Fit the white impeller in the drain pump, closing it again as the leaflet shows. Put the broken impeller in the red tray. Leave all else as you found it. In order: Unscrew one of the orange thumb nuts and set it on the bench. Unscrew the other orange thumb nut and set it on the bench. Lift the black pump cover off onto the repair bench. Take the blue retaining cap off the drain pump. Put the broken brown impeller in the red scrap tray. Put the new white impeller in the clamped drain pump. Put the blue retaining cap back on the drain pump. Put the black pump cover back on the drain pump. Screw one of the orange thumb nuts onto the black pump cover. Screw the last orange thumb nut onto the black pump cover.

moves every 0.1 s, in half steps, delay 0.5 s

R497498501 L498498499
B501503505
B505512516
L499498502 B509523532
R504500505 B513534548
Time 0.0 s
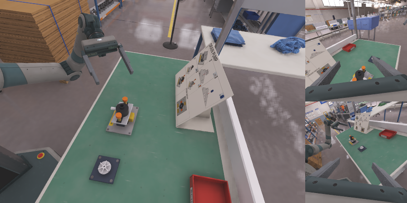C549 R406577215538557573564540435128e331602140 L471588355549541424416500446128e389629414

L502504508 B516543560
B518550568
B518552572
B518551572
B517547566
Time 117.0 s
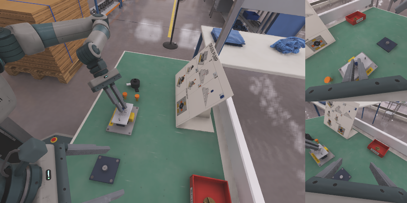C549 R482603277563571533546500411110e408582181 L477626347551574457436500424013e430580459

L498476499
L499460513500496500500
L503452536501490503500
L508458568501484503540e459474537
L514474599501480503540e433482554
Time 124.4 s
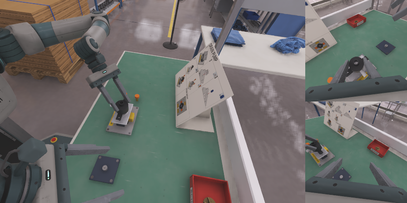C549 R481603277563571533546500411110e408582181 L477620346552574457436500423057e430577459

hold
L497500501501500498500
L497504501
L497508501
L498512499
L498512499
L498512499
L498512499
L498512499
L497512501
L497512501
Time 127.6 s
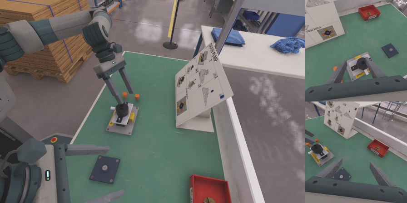C549 R481603277563571533546500411110e408582181 L481615357538588470459487410074e431570458

L495568513518466521500
L494544506512480511500
L497520501506490506500
L497508501
hold
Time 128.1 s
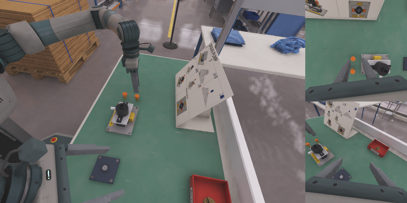C549 R482603277563571533546500411110e409583181 L490624378510599491506491401044e435569454

hold
hold
L498508499
L498518499
L498524499
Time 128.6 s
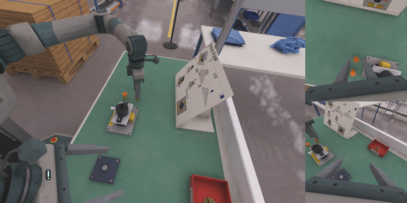C549 R481602277563571533546500411110e409583181 L489633380500600500523500403044e439572449

L498524499
L498520499
L498516499
hold
hold
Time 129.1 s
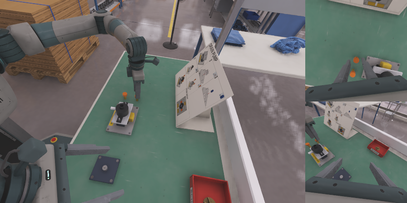C549 R481603277563571533546500411110e409583181 L489635380500600500523500403044e439572449

L497500501
L497500501500500500476
hold
hold
L498498499500500500493
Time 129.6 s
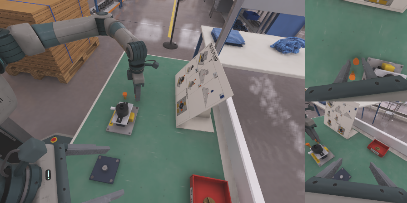C549 R481603277563571533546500411110e409583181 L489639380500600500523500403044e439574449

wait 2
L498484499500498500500
L498466499500494500500
L498434499500484500500
L497406498500474500500
L495384493500464500500
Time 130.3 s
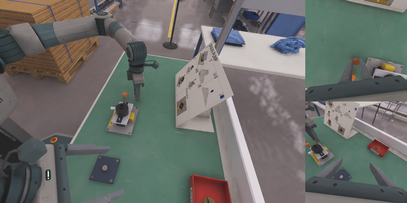C549 R481603277563571533546500411110e409583181 L489639380500600500523500403024e439574449

L492378482502458501500
L482390454502454501500e521440462
L471412424502452501500
L460442400500452500500
L454466385500454500500
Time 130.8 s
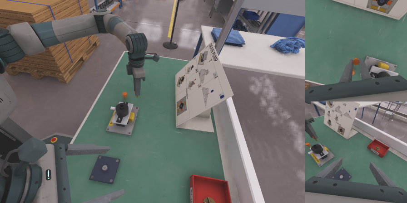C549 R482603277563571533546500411110e409583181 L489629380500600500532500405024e439571449

L451482379500458500500
L450488376500458500500
L451490374500458500500
L452496380500458500500
L460520402498460499500e531490428
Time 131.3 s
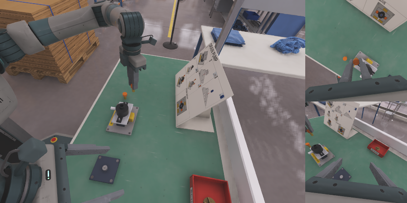C549 R481603277563571533546500411110e409583181 L485610368500600500561500421024e443560442

L471544433497462501500
L483556465497470501500
L492552486497478501500
L496538495500488500500
L498524499
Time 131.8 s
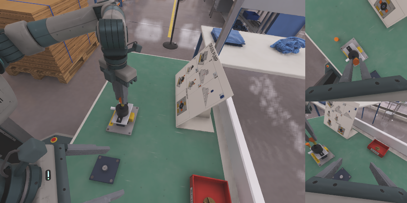C549 R481603277563571533546500411110e409583181 L476609343500600501581500442024e452555425

R497498501
L497504501
hold
hold
L499498502
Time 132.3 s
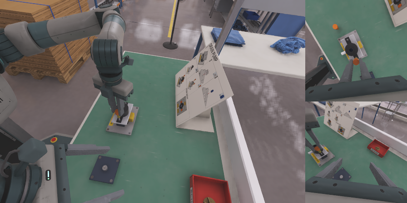C549 R482603277563571533546500411110e409583181 L473618336500600500590500457024e455557419

hold
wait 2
L499498502
hold
hold
L499500502
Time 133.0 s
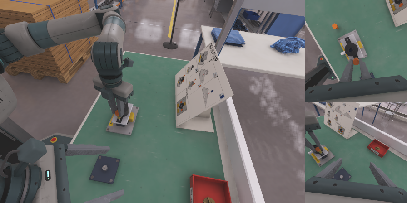C549 R481603277563571533546500411110e409583181 L473620336500600501590500457024e456558419

L497504501498498499500
L497506501
L497508501
L497508501
L497510501
L497510501
L499510502
L499508502
hold
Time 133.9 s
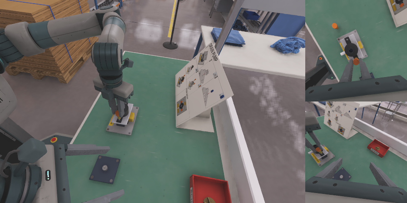C549 R481603277563571533546500411110e409583181 L473621336500600500591500458024e455559419

hold
hold
L499500502500534500500
L499500502500568500500
L499500502500606500500
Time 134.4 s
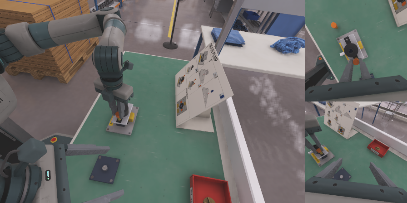C549 R481603277563571533546500411110e409583181 L473623336500600500591500458024e456560419

L499500502500628500500
L499500502500642500500e503516499
L499500502500646500500
L499500502500648500500
L499500502500648500500
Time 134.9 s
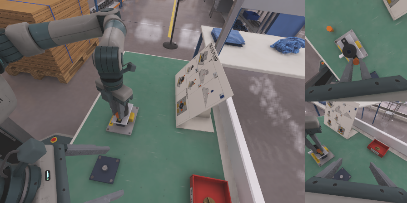C549 R481603277563571533546500411110e409583181 L473623336500600500580500440024e456561419

L499500502500648500500
L499500502500648500500e502512501
L499500502498648499500
L499500502498648499500
L499500502500648500500
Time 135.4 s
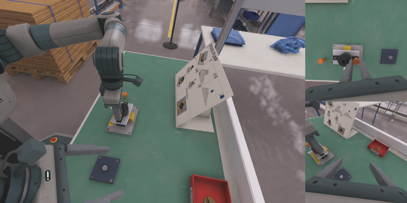C549 R481603277563571533546500411110e409583181 L473623336500600500494500400024e456564419

L499500502500648500500
L499500502500650500500
L499500502498650499500
L499500502500648500500e502510497
L499500502500648500500
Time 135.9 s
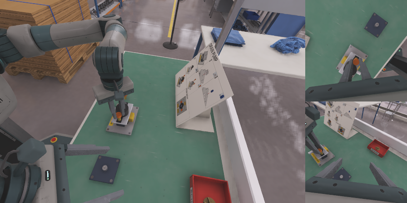C549 R481603277563571533546500411110e409583181 L473623336500600500411500455024e457567419

L499500502500648500500
L499500502498648499500
L499500502498648499500
L499500502500648500500
L499500502500650500500e502508497
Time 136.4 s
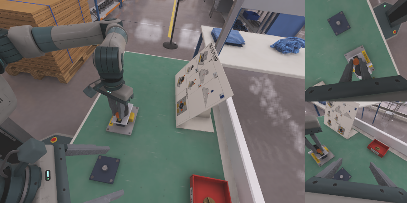C549 R481603277563571533546500411110e409583181 L473623336500600500417500555024e457570418

L499500502498648499500
L499500502498636499500e497482505
L499500502498616499500
L499500502500584500500
L499500502500552500510
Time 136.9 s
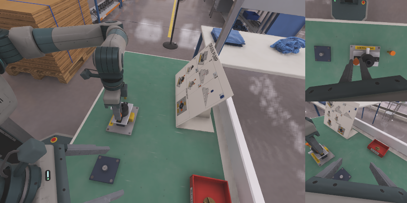C549 R481603277563571533546500411110e409583181 L473623336500600500506500600024e457572418

L499500502500526500508
hold
hold
hold
hold
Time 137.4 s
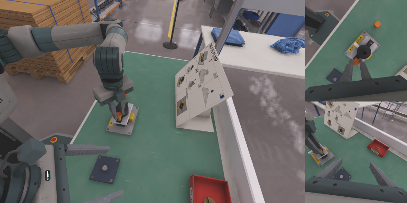C549 R481603277563571533546500411110e409583181 L473623336500600500578500563024e457571418

hold
L498498499500466500500e499490502
L497498498500432500500
L497498501501394498500
L497498501500372500500
L497498501500358500500
L497498501500354500500
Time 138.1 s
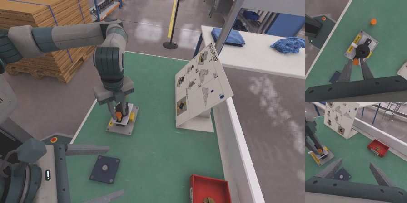C549 R481603277563571533546500411110e409583181 L473623336500600500582500557032e457571418

L497498501500352500500e499484497
L497498501500352500500
L497498501500352500500
L497498501500352500500
L500498500500352500500
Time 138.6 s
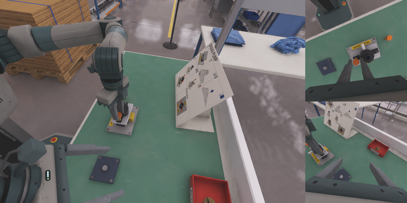C549 R481603277563571533546500411110e409583181 L473623336500600500527500596032e457568419

L500498500500352500500
L498498499500350500500e498484499
L497498501500350500500
L497498501500350500500
L497496501498352499500
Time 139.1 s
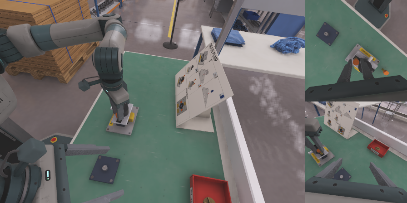C549 R481603277563571533546500411110e409583181 L473623336500600500431500572032e457565419

L497498501500352500500
L499498502500352500500e496482503
L499498502500352500500
L499496502501352498500
L497498501500352500500
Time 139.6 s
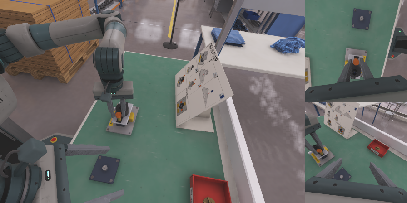C549 R481603277563571533546500411110e409583181 L473623336500600500403500476032e456562419

L497498501500352500500
L497498501500352500500e497480496
L497498501500354500500
L497498501500366500500
L498498499500382500500
